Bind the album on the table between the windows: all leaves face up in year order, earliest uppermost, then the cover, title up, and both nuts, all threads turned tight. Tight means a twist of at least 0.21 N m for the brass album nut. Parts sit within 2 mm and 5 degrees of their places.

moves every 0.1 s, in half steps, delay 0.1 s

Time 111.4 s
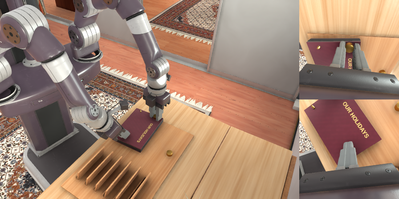C541 R480678405544582535562500421000e422572398 L508678428501600499569499428021e474569456

L498502502502614502500
L498502502502616502500
L498502500502616502500
L498502500502606502500
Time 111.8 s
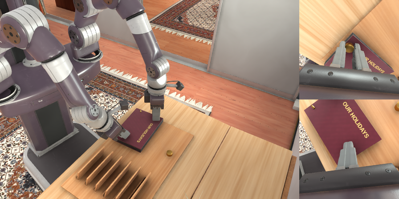C541 R480678405544582535562500421000e422572398 L508678428501600499493499400021e474569456

L498502500502568502500
hold
hold
hold
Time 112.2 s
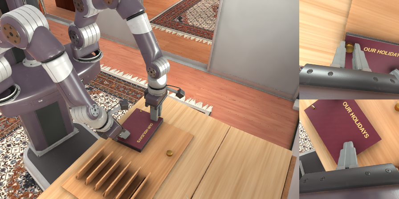C541 R480678405544583535562500421000e422572398 L508678428500600499454500411021e474569456

L498502500502500500510
hold
hold
hold
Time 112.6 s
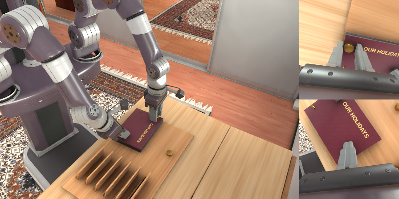C541 R480678405544582535562500421000e422572398 L508678428500600500454500411031e474569456

L500502500500474500500
L500502500500430500500
L500502500500398500500
L500500500500388500500
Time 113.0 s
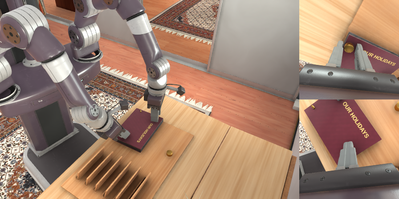C541 R480678405544582535562500421000e422572398 L508678428500600500485500401031e474569456

L500500500500386500500
L498502500502384500500
L498502500502384500500
L500502500502386498500
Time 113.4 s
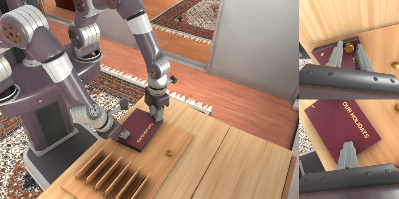C541 R480678405544582535562500421000e422572398 L508678428500600500563500423031e474569456

L500502500500386498500
L498502500500386500500
L498502502500386500500
L500502502502386500500
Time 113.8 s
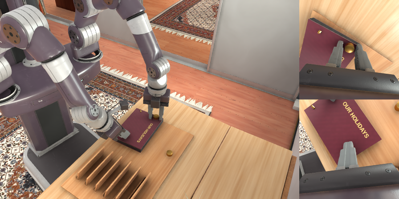C541 R480678405544582535562500421000e422572398 L508678428500600499600500495031e474569456

L500502500502386500500
L500502500500384500500
L498502500500384498500
L498500500500386500500
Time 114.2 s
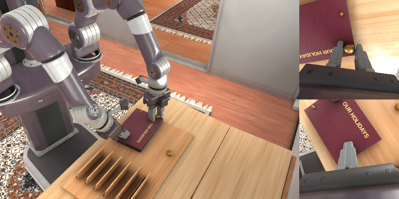C541 R480678405544582535562500421000e422572398 L508678428500600500571500571031e474569456

L498500500500386500500
L500502500502386500500
L500502500502386500500
L500502500500386500500
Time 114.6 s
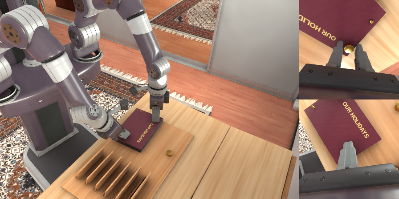C541 R480678405544582535562500421000e422572398 L508678428500600500496500600031e474569456

L498502500500384498500
L498502500500384498500
L500502500500386500500
L500502502500386500500
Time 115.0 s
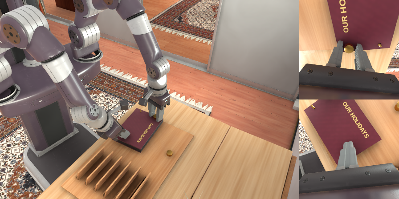C541 R480678405544582535562500421000e422572398 L508678428500600500423500563031e474569456

L498502500502386500500
L498500500502386498500
L500500500500386498500
L500502500500386498500
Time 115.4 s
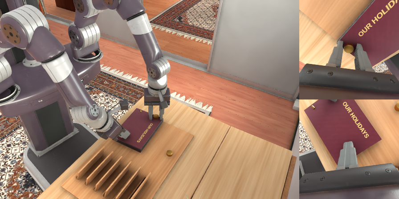C541 R480678405544582535562500421000e422572398 L508678428500600500401500485031e474569456

L498502500500410500500
L498502500500454500500
hold
hold
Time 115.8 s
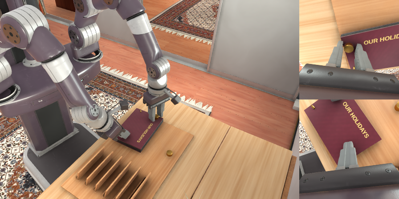C541 R480678405544582535562500421000e422572398 L508678428500600500421500438031e474569456

L500502500500500500469
hold
hold
hold
